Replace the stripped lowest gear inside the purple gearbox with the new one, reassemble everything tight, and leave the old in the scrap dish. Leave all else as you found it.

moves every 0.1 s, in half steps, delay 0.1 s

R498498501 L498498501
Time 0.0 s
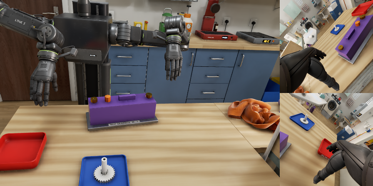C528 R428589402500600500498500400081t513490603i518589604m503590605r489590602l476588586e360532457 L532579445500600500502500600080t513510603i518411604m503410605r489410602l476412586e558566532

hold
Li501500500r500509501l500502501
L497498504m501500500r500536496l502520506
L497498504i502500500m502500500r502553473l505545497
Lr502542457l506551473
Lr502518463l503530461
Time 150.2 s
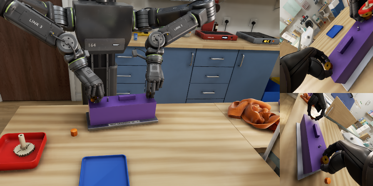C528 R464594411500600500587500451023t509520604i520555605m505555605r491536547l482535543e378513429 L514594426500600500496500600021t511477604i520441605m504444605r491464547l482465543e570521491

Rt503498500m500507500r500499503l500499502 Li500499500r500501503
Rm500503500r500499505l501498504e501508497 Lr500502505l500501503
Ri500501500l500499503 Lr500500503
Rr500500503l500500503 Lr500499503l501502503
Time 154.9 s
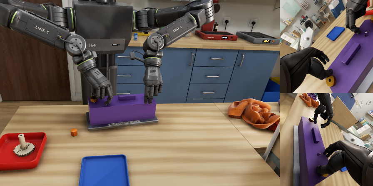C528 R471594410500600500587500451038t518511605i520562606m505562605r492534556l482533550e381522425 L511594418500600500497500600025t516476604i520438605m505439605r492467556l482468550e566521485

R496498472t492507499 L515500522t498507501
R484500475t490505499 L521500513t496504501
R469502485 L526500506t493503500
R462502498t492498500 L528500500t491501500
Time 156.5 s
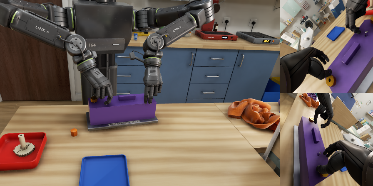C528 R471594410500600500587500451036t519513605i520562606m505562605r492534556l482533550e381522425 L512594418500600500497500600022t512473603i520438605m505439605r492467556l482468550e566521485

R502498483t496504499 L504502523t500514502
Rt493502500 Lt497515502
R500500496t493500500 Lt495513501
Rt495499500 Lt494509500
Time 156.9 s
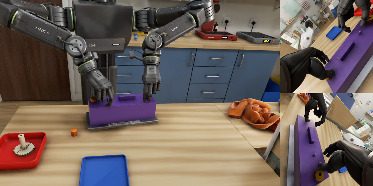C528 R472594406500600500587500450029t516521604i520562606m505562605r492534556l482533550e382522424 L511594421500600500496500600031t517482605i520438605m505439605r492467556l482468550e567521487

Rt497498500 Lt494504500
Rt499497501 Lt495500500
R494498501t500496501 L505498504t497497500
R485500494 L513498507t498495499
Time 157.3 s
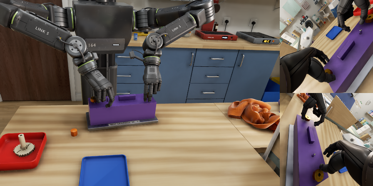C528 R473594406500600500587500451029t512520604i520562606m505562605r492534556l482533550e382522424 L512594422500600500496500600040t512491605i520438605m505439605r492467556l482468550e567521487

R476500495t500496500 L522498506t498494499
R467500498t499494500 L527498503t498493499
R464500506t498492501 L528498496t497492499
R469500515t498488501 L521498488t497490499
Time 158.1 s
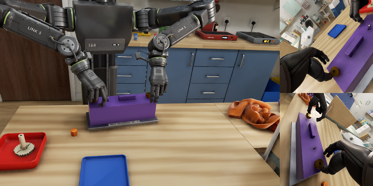C528 R466594407500600500587500451035t506515604i520562606m505562605r492534556l482533550e376523427 L517594419500600500497500600032t508483604i520438605m505439605r492467556l482468550e569522490

R520498523t509499500 L474498487t505496500
R522500515t505503500 L471500498t506500500
R523500503t502506500 L473500513t505502501e488494486
R523498492t498508500 L477500524t503504501
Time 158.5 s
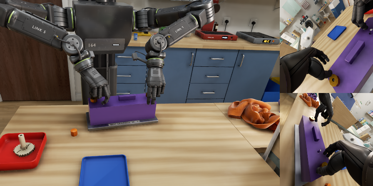C528 R469594410500600500587500451041t516508605i520562606m505562605r492534556l482533550e378523426 L514594416500600500497500600025t512477604i520438605m505439605r492467556l482468550e567522486

R521498481t496508500 L485498531t502506501
R513498474t495508499 L497500531t501509501
R500498472t494507499 L509500527t499510501
R487500473t492506499 L521502520t497511501
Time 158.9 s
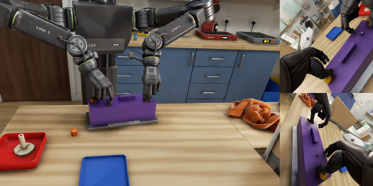C528 R472594408500600500587500450035t518514605i520562606m505562605r492534556l482533550e382523424 L511594420500600500497500600024t517476604i520438605m505439605r492467556l482468550e566521486

R476500481t491502499 L525500511t495510501
R467500494t492498500 L530500504t492508501
R466500505t495495500 L530500497t489503500
R474502515t497493501 L526500490t489498500
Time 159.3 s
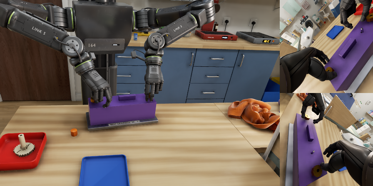C528 R470594405500600500587500450025t511524603i520562606m505562605r492534556l482533550e380523425 L514594422500600500496500600038t519490605i520438605m505439605r492467556l482468550e569521489

R482502521t500491501e490496506 L515498482t492494499
R492500527t502490502e495496503 L504498475t497493499
R501500530t505490502e502498499 L491498473t501494499
R509500529t507492501e513502495 L482498476t503495500
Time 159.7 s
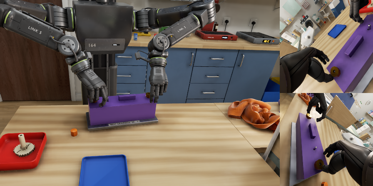C528 R467594407500600500587500451029t506520603i520562606m505562605r492534556l482533550e376523427 L517594419500600500497500600036t507487604i520438605m505439605r492467556l482468550e569522489

R517500527t510496501e518500492 L474498487t504495500
R522500519t511501501 L471498498t507495500
R526498506t510507501 L473500513t508498501
R526498490t507510500 L476500527t508501501
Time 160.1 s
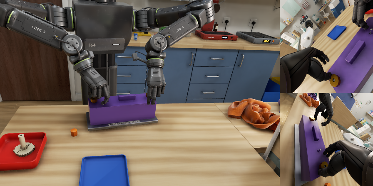C528 R469594410500600500587500451043t511506605i520562606m505562605r492534556l482533550e378522426 L514594416500600500497500600028t507480603i520438605m505439605r492467556l482468550e567521486

R520498479t502509499 L484500532t507504501
R513498474t499508499 L494502533t505508502
R500498475t497505499 L507502528t502511502
R489500476t494504500 L517502522t499512502e511498519
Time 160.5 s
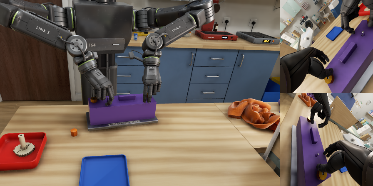C528 R472594408500600500587500450033t520517604i520562606m505562605r492534556l482533550e382522424 L511594420500600500497500600023t517474603i520438605m505439605r492467556l482468550e567521486

R477500483t493502500 L522500522t496512501
R467502494t492499500 L517500530t493509500
R466502505t492496500 L508498530t491505500
R471502514t493492501 L501498522t493500500
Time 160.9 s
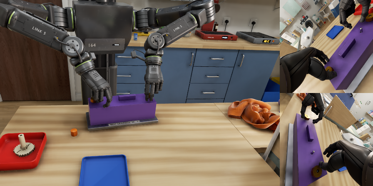C528 R470594405500600500587500450024t516525603i520562606m505562605r492534556l482533550e380523425 L514594423500600500496500600036t518488605i520438605m505439605r492467556l482468550e569521489

R481500522t496489502 L498498513t498496500
R489500529t500487502e495496503 L497498506t500495499
R490500531t503486502
R482500533t507488502 Lt501498500
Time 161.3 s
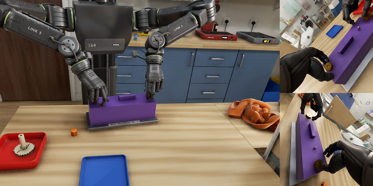C528 R467594406500600500587500451027t505522603i520562606m505562605r492534556l482533550e376523427 L514594426500600500496500600034t512485605i520438605m505439605r492467556l482468550e570521491

R479498528t509493501
Rt507500500
Rt502505500 Lt500499500
Rt500506500
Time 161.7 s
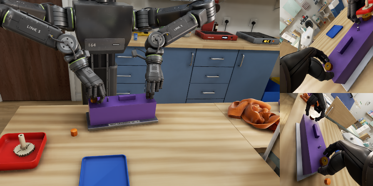C528 R464594411500600500587500451039t513511605i520562606m505562605r492534556l482533550e373523428 L514594426500600500496500600032t513484605i520438605m505439605r492467556l482468550e570521491

hold
hold
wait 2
R499500503
R498502501500494500500 L499500503500494500500
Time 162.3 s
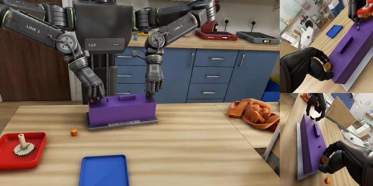C528 R464594411500600500587500451033t513516605i520562606m505562605r492534556l482533550e373523428 L514594426500600500496500600032t513483605i520438605m505439605r492467556l482468550e570521491

R497502504501466502500 L499500503500466500500
R497502502501434502500 L499500503500434500500
R498500501500408500500e497522495 L497500502500408500500e443478431
R501496497501394497500 L496500500500394500500e413444418
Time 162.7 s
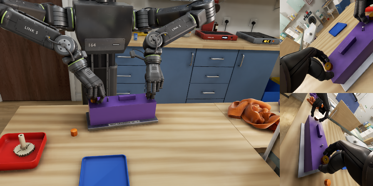C528 R463594411498600500593502464033t513516605i520562606m505562605r492534556l482533550e373522428 L514594426500600500482500598032t513483605i520438605m505439605r492467556l482468550e568521488

R502496499500386496500 L497498499499386498500e381416415
R501496502503376496500 L500498500501378497500e356404420
R500496504503370496500 L501496502500372496500e348416430
R503496505503366496500 L503494501498368497500e355438442
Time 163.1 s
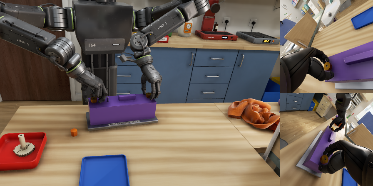C528 R463594410498600499597502524033t513516605i520562606m505562605r492534556l482533550e374531426 L513595426499600501428499570032t513483605i520438605m505439605r492467556l482468550e552511476

R505496504503366496500t500504500i500495500m500497501 L503496501498366497500t500496500i500503500m500503500e374464452
R505498504501370497500t500506500i500494500m500496501e608502471 L501496502499370498500t500495500i500504500m500504500e391482461
R505498504502380499500i500493500m500495500e623448481 L498496501500380500500t500495500i500504500e404492469
R502498503500416500500t500506500m500494500e599432492 L498496501500416500500t500496500i500504500m500504500
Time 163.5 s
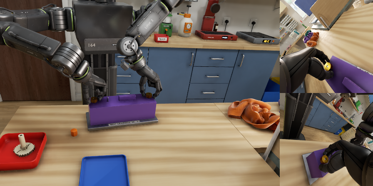C528 R463594410500600500555500583027t513519605i520558606m505559606r492534556l482533550e388537420 L514595426500600500400500503026t513480605i520441605m505441605r492467556l482468550e531502467

R501496502498462501500t500504499i500497499m500497499 L498496501500460500500t500496500i500504500m500504500
R498496501498528501500t501512497i499493498m500495498r500500498l500500499 L499498503500528500500i500504500m500504500
R497498502498584501500t501519493i498489496m500493496l500500498 L499498503500584500500t501496499i500501500m500501500
R497498502498622501500t501519493i498489496m500493497r500500497e396506519 L500498504500624500500t501488496i499504499m500503498r500500498l500499499e551478533
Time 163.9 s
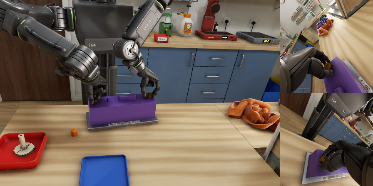C528 R464594410500600500527500596019t513523605i520555606m505554605r492534555l482533550e398528419 L514594426500600500404500472020t512477605i520445605m505445605r492467556l482468550e524501465

R497498504498638501500t503520493i498488496m500493497l501500498 L498498505500640500500t501480493i499507498m500507497l501500498e594500541
R499496503500644500500t506520493i498487496m500492497r500500498l501500498 L500500504500644500500t500478492i499509497m500509496r500500497l501500498e619514548
R500496504499644498500r500500498e419466536 L501498506498642501500t499478492i499510497m500511496l501500498e635532557
R500496504499626498500r500500498l500500498e446460530 L501498506498624501500r500500498l501500498e632546559
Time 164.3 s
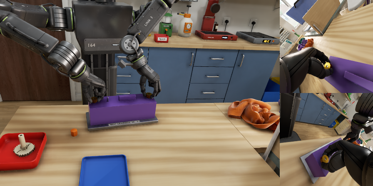C528 R463595410498600499583502555016t510526604i520555605m505554604r492534552l483533547e382526423 L513594426500600501409500542016t515475604i520446605m505445604r492467553l483467548e535499471

R501498506498604497500 L500498504498604501500r500500498l500500498e625558558
R501498506498586497500t506518494i498487496m499492497r500500498l500500498 L502498503498588501500t498479492r500500498l500500498e611566559
R501498506499580498500t506516494i498488496m499493497r500500498e540406521 L502498503498580501500t497481493i498508497m499510496r500500498l500500498e598568560
R499498507501576497500t505516495i499489497m499495498r500501498l500501498e523448512 L504498503498578501500t497482493r500500498l500499498e587570561
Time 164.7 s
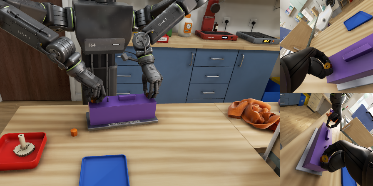C528 R463594410499600499600501493016t511525604i520554605m505553604r492533550l482533545e377517428 L513594426500600501452499588015t515474604i520447605m506445605r492467551l482467545e555507480

R499498507501574497500t505515495i499490497e495510498 L504498503498576501500t497483494i499507498m499509497r500499498e577570560
R501498506499576498500r500501499 L504498503498576501500e568568560
R500496504497584499500l500501499 L504500503500584500500t497482493m500509496r500499499l500499499e554558555
R502496503497600499500t507516495i498489496m501494498r500501499 L505500504500598500500e542544550
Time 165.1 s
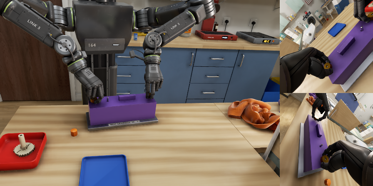C528 R463595411499600501588501453016t511525604i521555606m504554604r492534548l482534543e378513429 L513594426500600501494499600016t514474604i520447605m505445605r492466548l482466544e568518489

R502496503497612499500t507517494i497487495m500493497 L505500504500612500500
R505496504497616499500m500492497 L505498502498614501500t498483494r500499499l500499500e521530525
R505496504497614499500t506519493r499501499e594498475 L505498497497612502500t499482493i499508497m500512495e518558511
R506496506497616499500t505520492i498486495e623462490 L505498497497614504500t499480492i499509497m500513495
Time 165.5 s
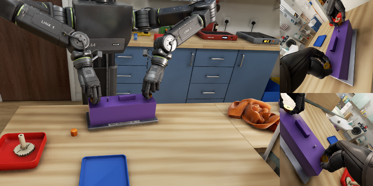C528 R463595411499600501548501412016t512525604i520555605m504553604r492535547l482535542e384517426 L513595426502600502550497587015t513473604i520446605m505444605r492465548l482465543e573523496

R505496504498624501500e654430512 L505498497498626505500r499499499
R505496504497634502500e674412533 L503498498500636504500
R504496503497642504500t506519493e669428543 L502498499501644506500
R504496503497638504500e647452546 L501498497501638506500
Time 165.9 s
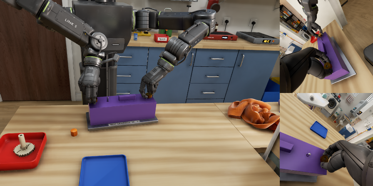C528 R463595411501600501482501402016t512526604i519555605m505553604r491536547l482535542e405508426 L514595426503600501593497537015t514474604i521447605m506445604r491464547l482465543e574534493

R504496503498622501500e615472541 L499498498501622506500e445514419
R504496503498604501500e590486534 L499498498500604504500e442486425
R504496503498592501500e574492529 L497498499501594502500e432448428
R503496501500576500500e555500520 L497498499500576500500e430428436
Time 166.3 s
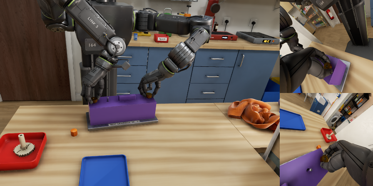C528 R463595411500600500422500437016t513525604i519555605m505553604r491536547l482535542e426502432 L514595426500600500594500467015t513474604i521447605m506444605r491464547l482465543e566537481

R503496501500550500500 L497496499500550500500
Rt505518493
hold
Lt499481493i498507498m499511496
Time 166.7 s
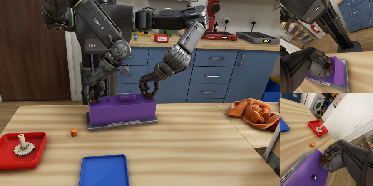C528 R464595411500600500406500467016t512526604i519555605m505553604r491536547l482535542e432501435 L514595426500600500578500438015t513474604i521447605m506445605r491464547l482465543e558528473

hold
hold
R501496502500498500500t504510497i499492498m500496498 L497498499500498500500t499489497i499504499m500507498
R501496502500496500500t500501500i500499500m500499500 L497496499500496500500t500499500i500501500m500501500
Rt500499500i500501500m500501500 Lt500501500i500499500m500499500
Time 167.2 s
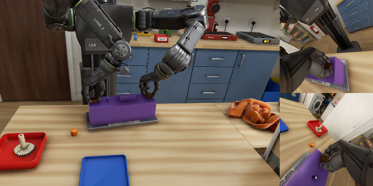C528 R464594411500600499405499467017t512525604i520556605m504554604r491536547l482535542e433501435 L514594426500600500578500437016t513474604i520446605m506444605r491464547l482465543e558528473

R501496502502490499500t500499500i500501500m500501500 L497498499499490498500t500501500i500499500m500499500
R501498502502456499500t500498500i500501500m500502500 L498498501499456498500t499502499i500498499m500498499e519490521
R498498501502418499500t500497500i500502500m500502500 L499500503499418498500t500502500i500498500m500498500e547498551
R497498504500386500500t501494500i500504499m500505499r500500501l500500502e448478497 L500498504500386500500t499506500i500495500m500495500r500500501l500500501e567510575
